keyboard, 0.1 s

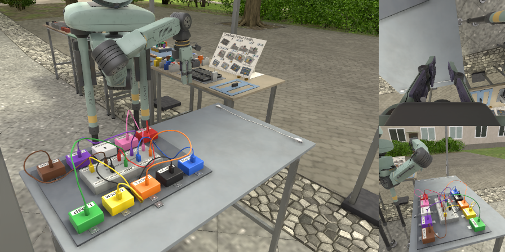R -6 389 1213, 10 99 5, -44 0 90, 29. Base. Camera 628, 2 46 89, 100 -3 0

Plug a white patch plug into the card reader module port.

> d17 w19 q7
